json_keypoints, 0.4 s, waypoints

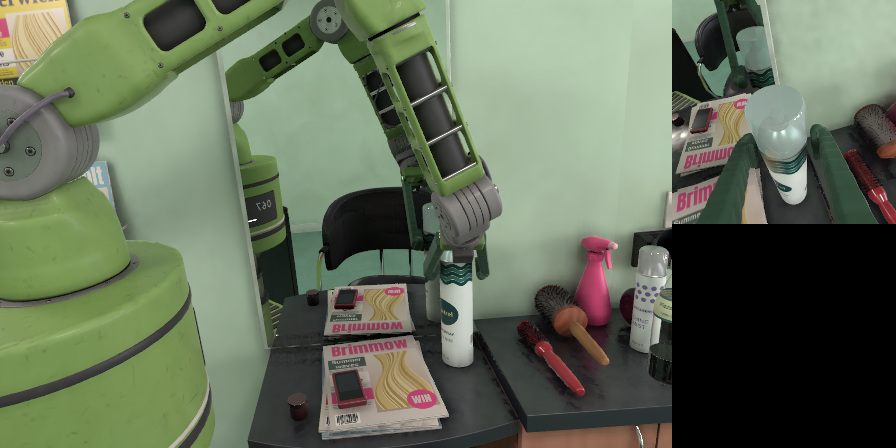R 717 -168 183, 62 45 -64, 58 -81 0, 79. Camera -52 -651 567, 65 70 -29, 71 -70 -10
{"arm": {"points": [642.4, -221.7, 259.6, 688.4, -127.4, 183.2, 746.2, -208.0, 182.9]}}

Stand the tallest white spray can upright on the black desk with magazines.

{"arm": {"points": [639.0, -223.5, 263.3, 676.0, -116.5, 186.9, 752.0, -222.4, 186.6]}}
